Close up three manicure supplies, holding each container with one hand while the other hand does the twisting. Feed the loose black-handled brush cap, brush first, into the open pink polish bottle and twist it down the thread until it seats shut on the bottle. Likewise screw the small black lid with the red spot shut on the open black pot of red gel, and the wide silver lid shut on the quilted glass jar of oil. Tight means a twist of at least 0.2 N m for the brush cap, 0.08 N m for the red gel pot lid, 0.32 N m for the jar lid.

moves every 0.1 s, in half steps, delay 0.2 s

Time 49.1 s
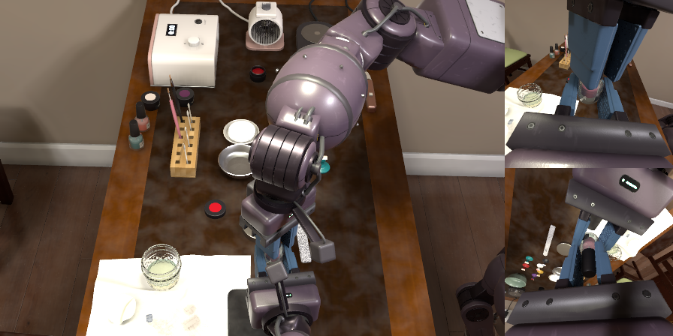C547 R508699402499600500425499434020e550660477 L509707405486500599599500514030e580686304

L499500498500498500519
hold
L498500496
hold
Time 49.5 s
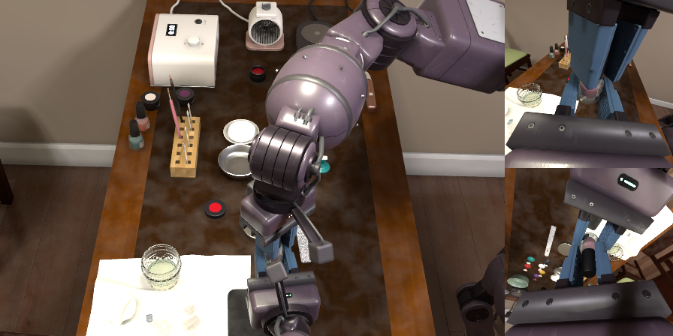C547 R508699402500600500424500435020e550660476 L509707405486500599599500514029e580686304

hold
hold
R502494499
R502484499
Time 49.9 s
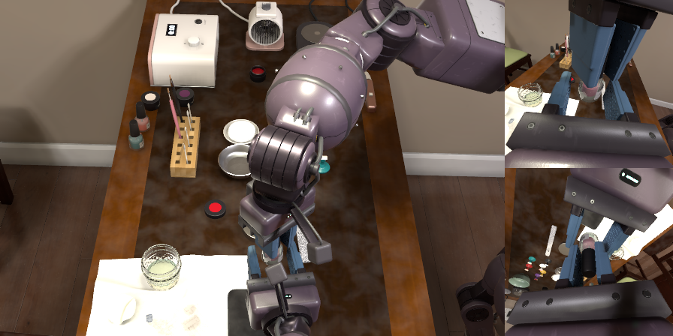C547 R508699402500600501423500436020e550660476 L508707404485500599599500515048e581686304

R499468503
R494454507500498500500
R481450521500494500500
R461460542500490500500
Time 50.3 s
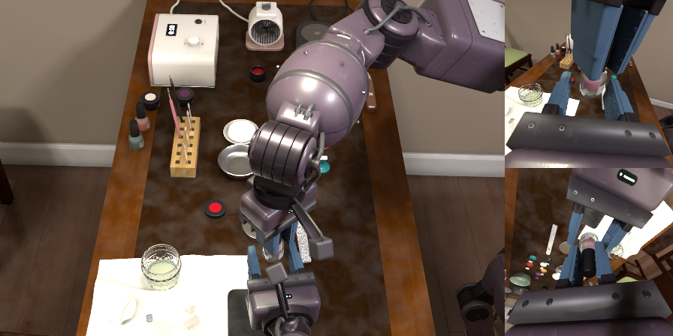C547 R508697402500600501423500436020e551659476 L508707404485500599599500515048e581686304

R442480565500486500500
R428498582500482500500
R427520584500478500500
R432544578500478500500
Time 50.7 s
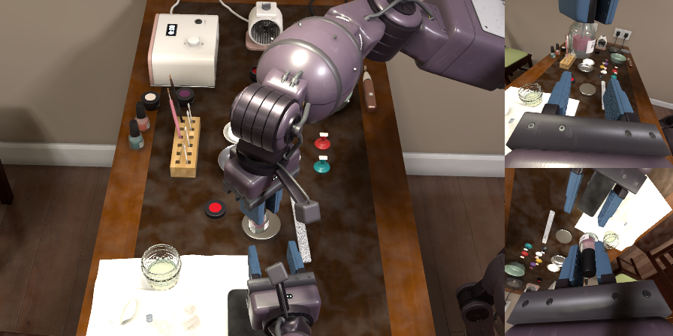C547 R502688409500600500427500431020e551657478 L509707404485500599599500515048e581686304

R441570567500478500500
R447590561502478499500
R452602557500476500500
R453604554500476500500
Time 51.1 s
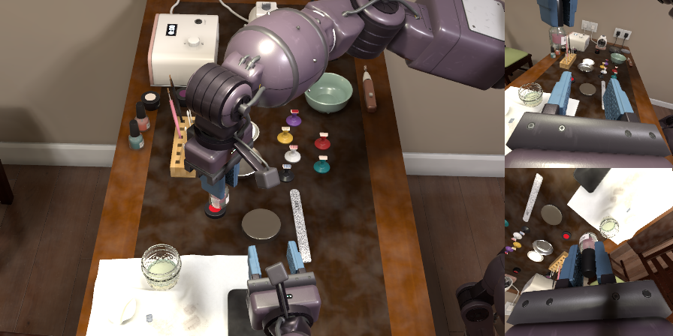C547 R486696427500600500440500420020e547663487 L509707404485500599599500515048e581686304

R453604554500478500500e485552521
R454604551500480500500
R461600546500480500500
R468596537500484500500
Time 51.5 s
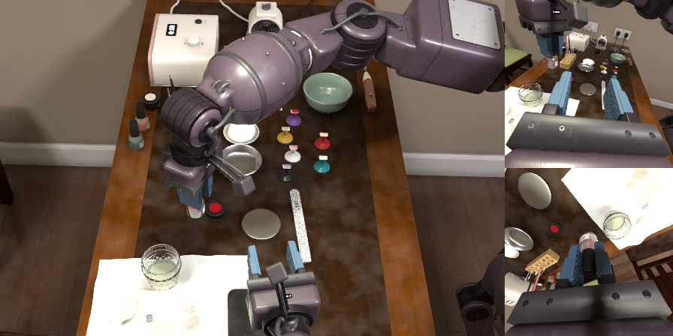C547 R476718439500600501455500411020e543675493 L508707405485500599599500515048e581686304

R478584524500490500500
R489572511
R497556503500498500500
R500540500
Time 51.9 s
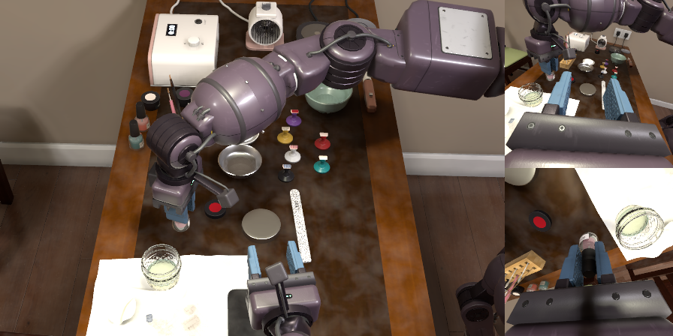C547 R469739447500600501465501406020e541687494 L508707404485500599599500515048e581686304

R500522500
hold
hold
hold
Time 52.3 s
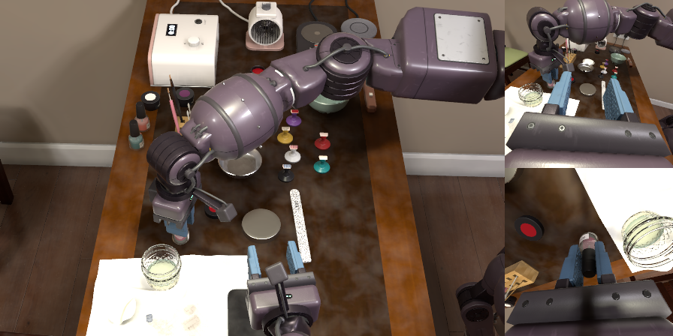C547 R469748448500600501466501406020e541692494 L508707404485500599599500515048e581686304

hold
hold
R499504498498500501500
R498508496
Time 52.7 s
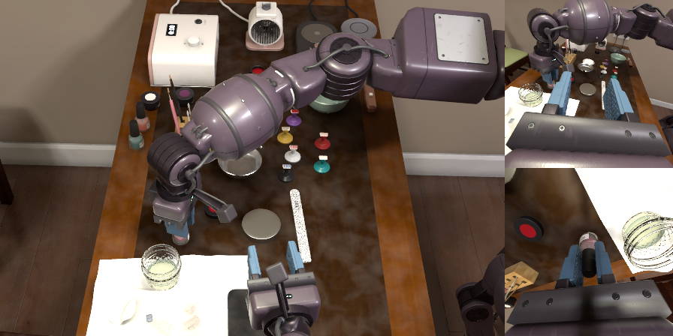C547 R469748448500600501466501406020e541692494 L508707404485500599599500515048e581686304

R499510498
R499510498
R500510500
R500510500
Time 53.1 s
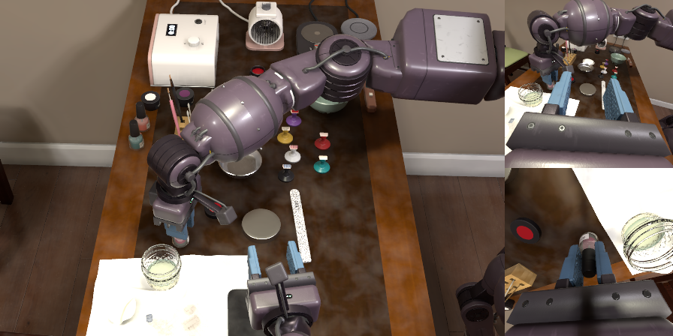C547 R468750448500600500466500406020e541693494 L508707404485500599599500515048e581686304

R500500500
hold
hold
hold
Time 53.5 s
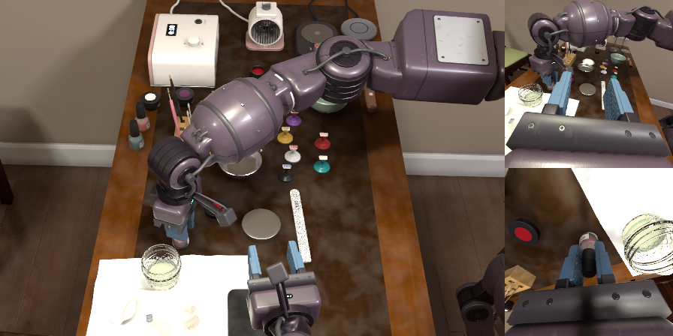C547 R468750448500600500466500406020e541694493 L509707404485500599599500515048e581686304

hold
hold
R500500500500500500513
hold
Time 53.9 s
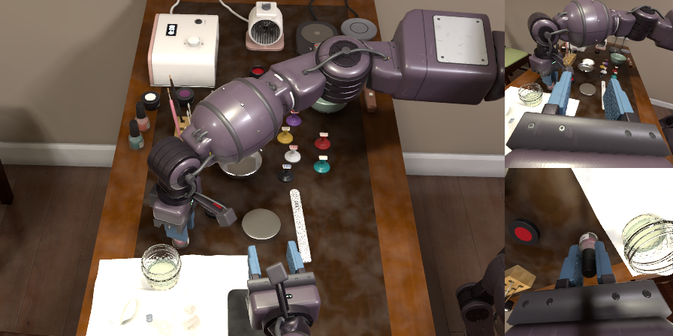C547 R468750448500600500466500406020e541694494 L509707404485500599599500515048e581686304

hold
hold
hold
hold
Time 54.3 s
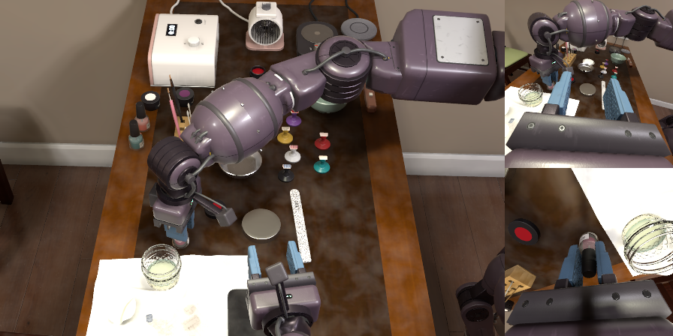C547 R468750448500600500466500406028e541694494 L509707404485500599599500515048e581686304

hold
hold
R500486500 L498508501500500500518
R500468500 L497516499
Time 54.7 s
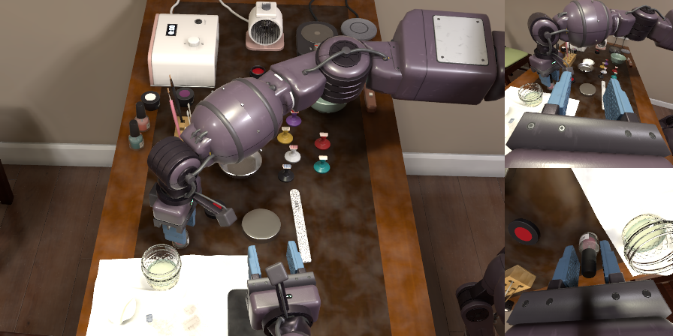C547 R468750448500600500466500406033e541694494 L509707404485500599599500515048e581686304

R500442500 L497520499
R501424502 L497518499
R500414506500498500500
R504418516500494500521 L500504500
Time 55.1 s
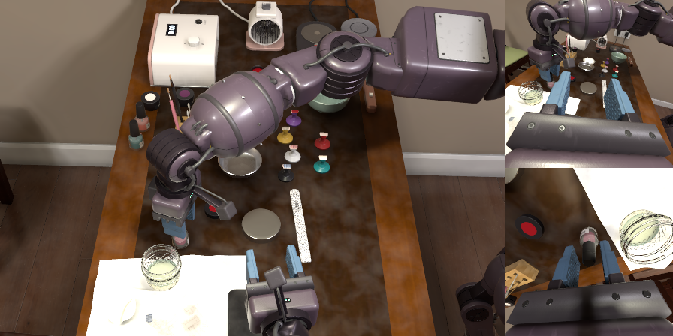C547 R468744447500600500466500406033e541690494 L508710404485500599599500515058e580687304

R514438544500488500500
R522460575499480498500
R529482607499474498500
R535498622499468498500
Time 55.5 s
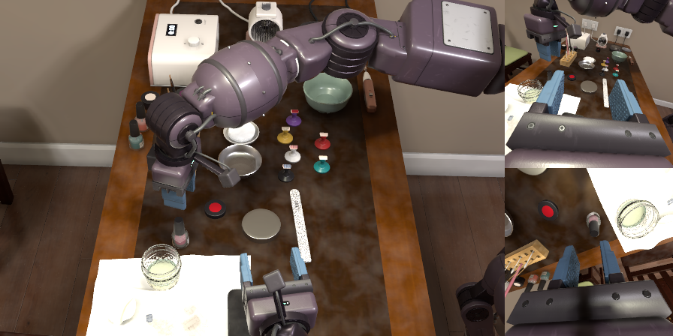C547 R470727452499600500470500404037e542681500 L508711404485500599599500515066e580688304

R539510631501466497500
R540516633501464497500e542496623
R541520630500464500500e548498616
R541524630500464500500e554504610 L500500500
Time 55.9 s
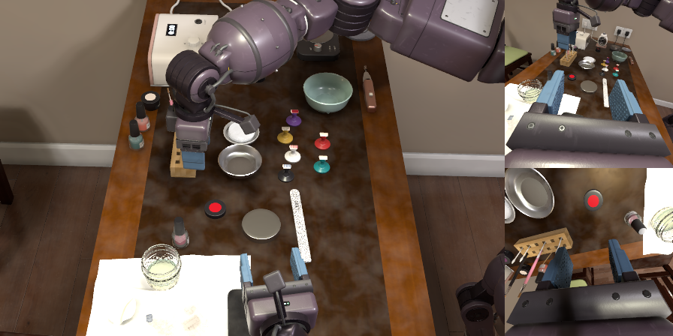C547 R477726476500600500492500400054e547678526 L508711404485500599599500515066e580688304

R539526631499466498500e556510600
R538526629501466497500e559510590
R538522629499466498500e566508585
R540520628499466498500e566506577
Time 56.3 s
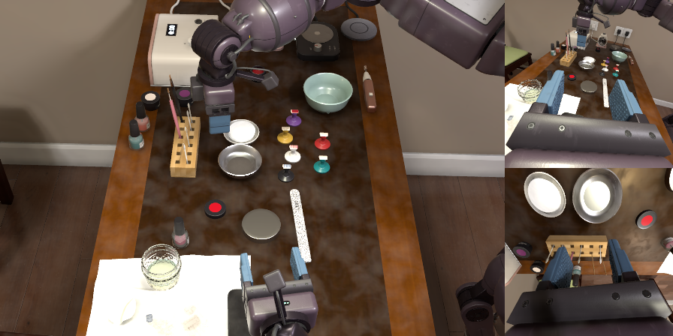C547 R486730503499600500518500402054e558679550 L508712404485500599599500515066e580688304

R540522628499466498500
R537526627501466497500
R538524629500466500500 L500500500
R539522627500466500500
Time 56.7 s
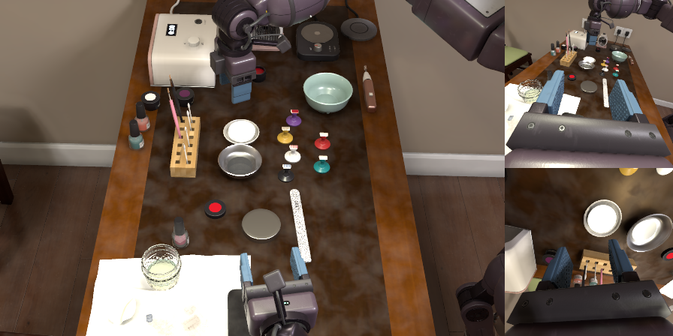C547 R494735531500600499542499409054e572680566 L508711404485500599599500515066e580688304

R537524617500468500500
R529528601501472497500e546498527
R520526570501480497500
R512518540500488500500
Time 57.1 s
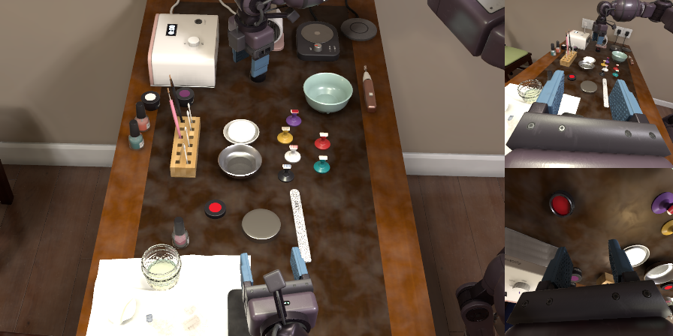C547 R503740557500600499563500422054e585682577 L508711404485500599599500515066e580688304

R504510516
hold
R500500500
hold
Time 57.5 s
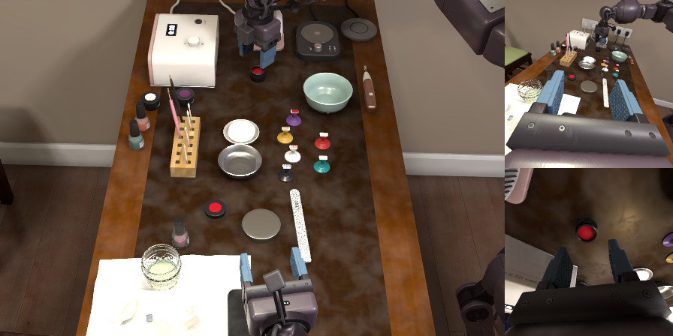C547 R506744567500600500571500429054e589682579 L508711404485500599599500515066e580688304

hold
R500508500
R501518502
R502532504
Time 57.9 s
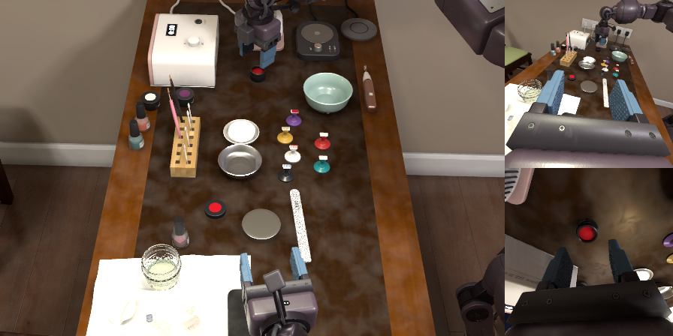C547 R506744568500600500571500429054e589682580 L508711404485500599599500515066e580688304

R502538506500502500500
R502538506
R502532504
R500522500
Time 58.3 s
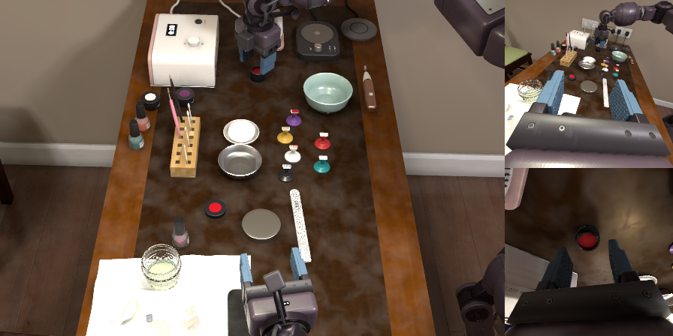C547 R506749568500600500570500429054e589684580 L508711404485500599599500515066e580688304

R500512500
R500506500
hold
hold
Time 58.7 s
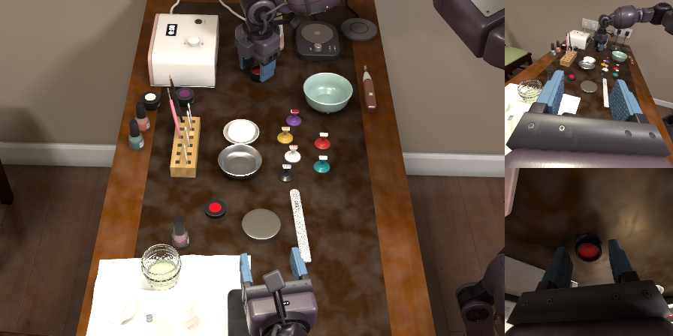C547 R506755569500600500570500428054e588686579 L508711404485500599599500515066e580687304

R500500500500500500460
R500500500500500500460
R500500500500500500460
R500500500500500500460
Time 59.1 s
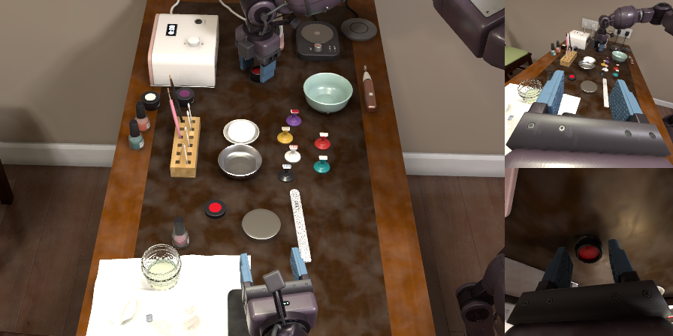C547 R506755569500600500570500428054e588686579 L508711404485500599599500515066e580688304

R500500500500500500463
hold
R500498500
R500492500
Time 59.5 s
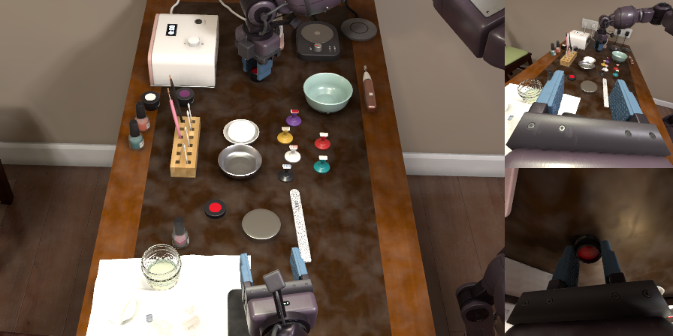C547 R506755569500600500570500428034e588686579 L508711404485500599599500515066e580688304

R499482498
R500468489500498500500
R500456474500494500500
R500452448500490500500
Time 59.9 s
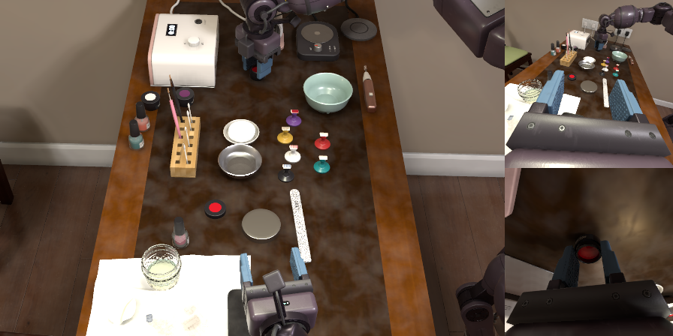C547 R506754569500600500570500428034e588685579 L508711404485500599599500515066e580688304

R500456422500486500500
R502460404502482499500e481482486
R501464398502480499500
R501466393500480500500
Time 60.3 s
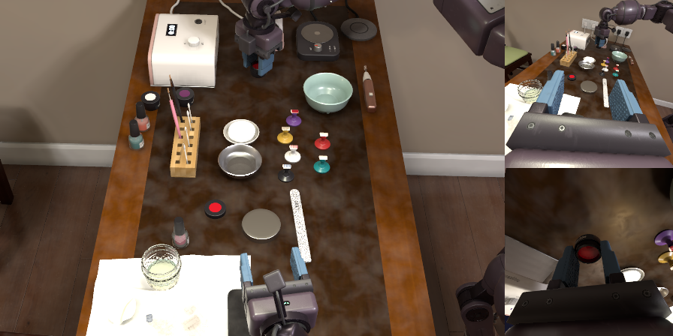C547 R506746561500600500574500432034e588683579 L508711404485500599599500515066e580688304

R501468393498480501500
R501468392500480500500
R501466392499480498500
R499466392500480500500e456486462
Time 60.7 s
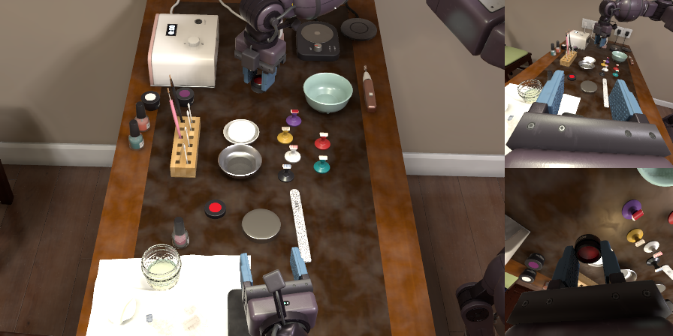C547 R506738539500600501583500444034e582680575 L508711404485500599599500515066e580688304

R502468395500480500500e457482459
R501466393500480500500e452484451
R501468393500480500500e453488450
R501468393500480500500e454486446
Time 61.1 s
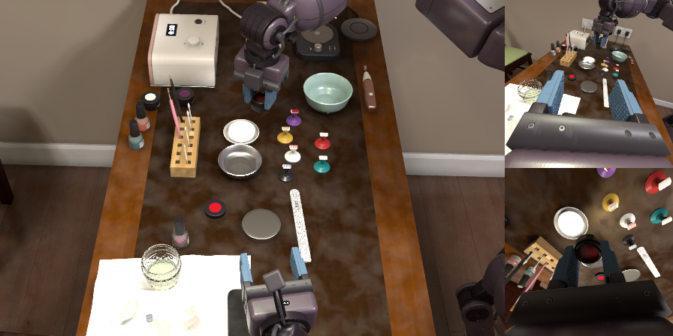C547 R506730513500600501591500458034e573678567 L508711404485500599599500515066e580688304

R501468393500480500500e454486441
R499466392499480498500e453484433
R499468392499480498500
R501468393498480501500
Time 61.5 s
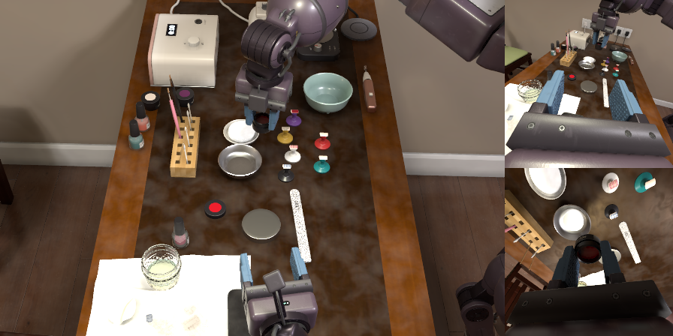C547 R506723490500600501596500472034e563675555 L508711404485500599599500515066e580688304

R501468393498480501500
R501466393500480500500
R501468392500480500500e468482412
R501468393500480500500e473480409
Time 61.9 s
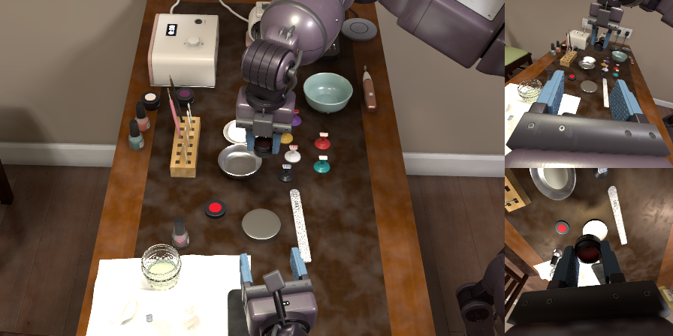C547 R506716467500600500599500487034e553672539 L508711404485500599599500515066e580688304

R501466393500480500500e479480407
R501466393501480502500
R499468392501480502500
R500468394498480501500
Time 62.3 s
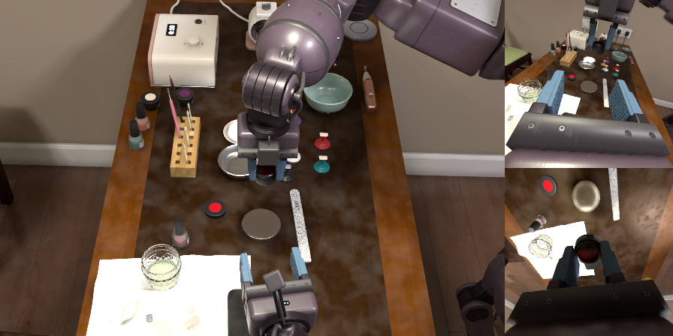C547 R506709445501600500600499501034e547669519 L508711404485500599599500515066e580688304

R501468393498480501500
R501470393500480500500
R501472398500480500500
R502484415500484500500
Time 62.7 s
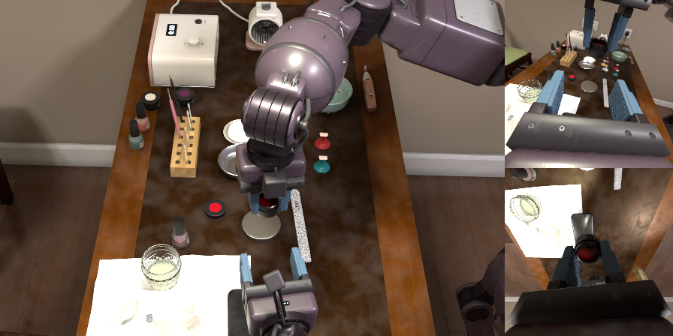C547 R506702422500600500599500516034e545666497 L508711404485500599599500515066e580688304

R502500436500488500500
R500520463
R498532486
R497532499498500501500
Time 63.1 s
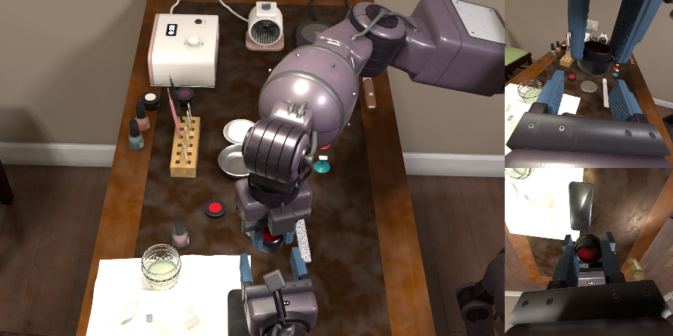C547 R506699405501600501596499527034e548666477 L508711404485500599599500515066e580688304

R500522500
hold
hold
hold
